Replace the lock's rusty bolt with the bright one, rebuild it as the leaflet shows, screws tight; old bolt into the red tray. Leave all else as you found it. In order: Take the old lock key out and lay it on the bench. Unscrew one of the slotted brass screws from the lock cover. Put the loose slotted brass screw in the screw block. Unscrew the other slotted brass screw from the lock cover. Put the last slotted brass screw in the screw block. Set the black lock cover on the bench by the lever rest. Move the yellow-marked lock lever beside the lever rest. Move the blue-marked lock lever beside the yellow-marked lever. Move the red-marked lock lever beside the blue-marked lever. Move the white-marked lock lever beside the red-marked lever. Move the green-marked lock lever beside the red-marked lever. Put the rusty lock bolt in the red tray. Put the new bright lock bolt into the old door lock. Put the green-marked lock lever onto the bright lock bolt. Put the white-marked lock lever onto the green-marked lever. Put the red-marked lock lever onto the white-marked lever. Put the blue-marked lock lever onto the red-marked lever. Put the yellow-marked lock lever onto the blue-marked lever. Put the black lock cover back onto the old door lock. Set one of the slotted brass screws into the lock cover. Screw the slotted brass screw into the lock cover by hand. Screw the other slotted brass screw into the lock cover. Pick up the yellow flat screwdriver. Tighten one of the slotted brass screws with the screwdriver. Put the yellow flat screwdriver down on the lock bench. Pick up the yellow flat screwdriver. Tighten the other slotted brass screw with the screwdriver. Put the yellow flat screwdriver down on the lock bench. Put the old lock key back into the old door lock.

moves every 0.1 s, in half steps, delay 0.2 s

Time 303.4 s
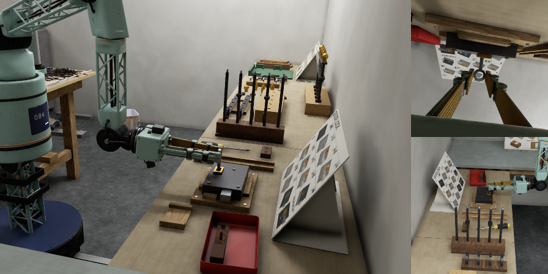C520 R514618531598508484516501599037e425493549

R500508500
R500508500
R500506500
hold
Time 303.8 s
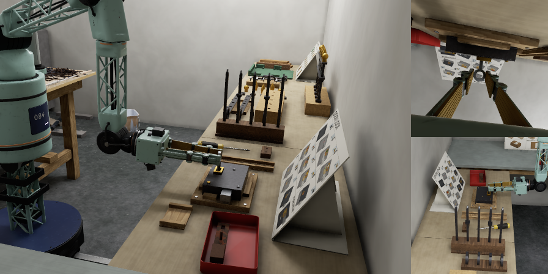C520 R514620531598508484516501599037e426495548

hold
R500502500500500500521
hold
hold
hold
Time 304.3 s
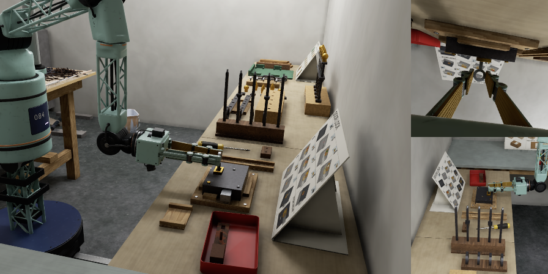C520 R514620531598507484516501599037e426496548

hold
hold
R490500503
R476498504
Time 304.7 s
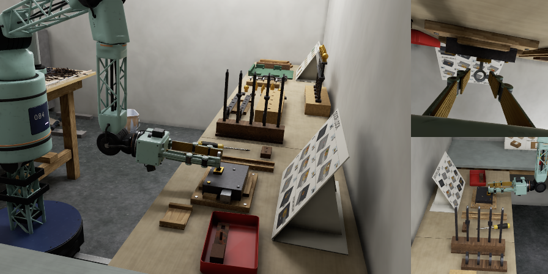C520 R514620531598508484516501599059e426496548

R460494506
R448488507
R443474508
R445452508
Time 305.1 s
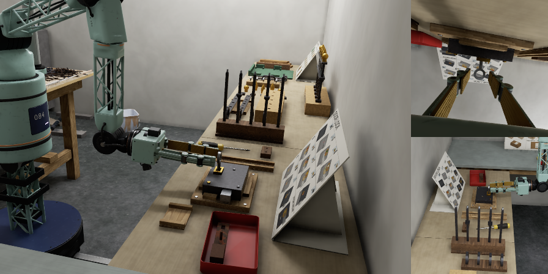C520 R509620532598508484516501599059e425495547

R456444507
R470454505
R484472500
R492486499
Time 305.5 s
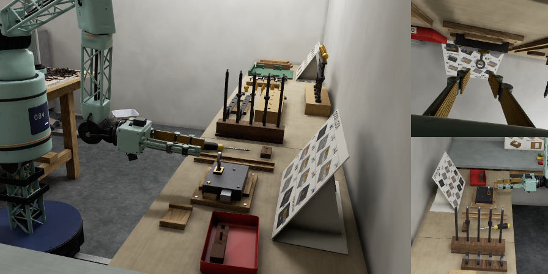C520 R497611534598508483517501599059e419487544

hold
hold
hold
hold
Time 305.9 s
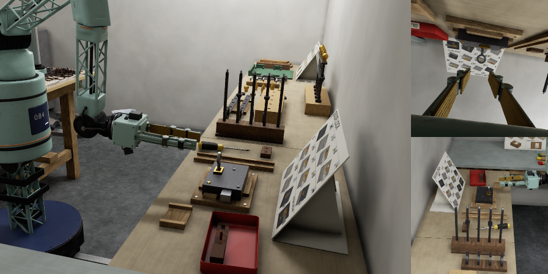C520 R495608534598508484516501599059e416483544

hold
hold
hold
hold
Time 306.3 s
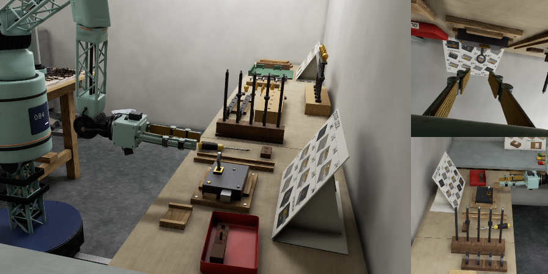C520 R495608534598508484516501599059e416483543

hold
hold
hold
hold
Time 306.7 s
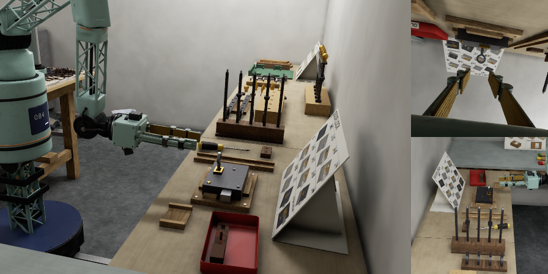C520 R495608534598508484516501599059e416483543

done
